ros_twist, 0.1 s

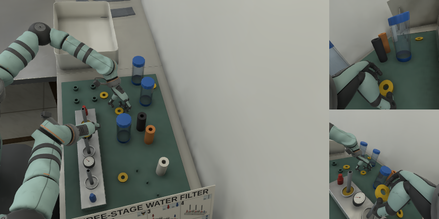R 408 42 190, -6 35 -94, 98 19 1, 21, tips 14 16 91, 14 61 92, 5 38 53. L 547 225 28, -25 -36 -90, -83 56 0, 32, tips 12 -9 91, 13 -70 91, 5 -37 62. Base. Camera 459 -421 985, 25 52 -81, 96 -25 14

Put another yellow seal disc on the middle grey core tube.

right_twist: {linear: {x: -0.007, y: -0.016, z: -0.041}, angular: {x: 0.00, y: 0.00, z: 0.00}}
right_gripper: {position: 0.006}
right_thumb: {thumb_x: -0.011, thumb_y: -0.005, thumb_z: 0.001}
right_index: {index_x: 0.000, index_y: 0.000, index_z: 0.000}
right_middle: {middle_x: 0.000, middle_y: 0.000, middle_z: 0.000}
left_twist: {linear: {x: 0.000, y: 0.000, z: 0.000}, angular: {x: 0.00, y: 0.00, z: 0.00}}
left_gripper: {position: 0.032}
left_thumb: {thumb_x: 0.000, thumb_y: 0.000, thumb_z: 0.000}
left_index: {index_x: 0.000, index_y: 0.000, index_z: 0.000}
left_middle: {middle_x: 0.000, middle_y: 0.000, middle_z: 0.000}
cmd_vel: {linear: {x: 0.000, y: 0.000}, angular: {z: 0.00}}
